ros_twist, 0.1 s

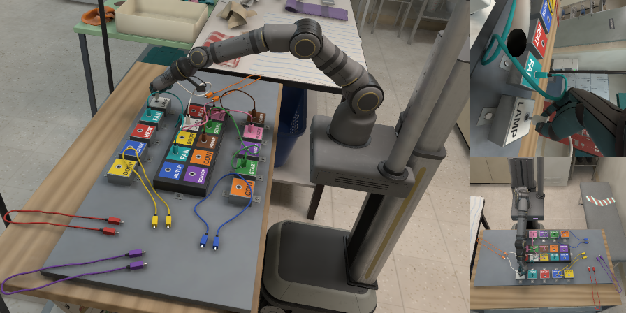R 711 11 89, 42 -47 -78, 74 67 -1, 3, tips 13 28 104, 15 48 106, 5 38 53. Base. Camera 346 1114 780, 6 -77 -63, -99 -15 9

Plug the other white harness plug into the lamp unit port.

twist: {linear: {x: 0.004, y: 0.006, z: -0.003}, angular: {x: 0.00, y: 0.00, z: 0.00}}
gripper: {position: 0.000}
thumb: {thumb_x: 0.000, thumb_y: 0.000, thumb_z: 0.000}
index: {index_x: 0.000, index_y: 0.000, index_z: 0.000}
middle: {middle_x: 0.000, middle_y: 0.000, middle_z: 0.000}
cmd_vel: {linear: {x: 0.000, y: 0.000}, angular: {z: 0.00}}
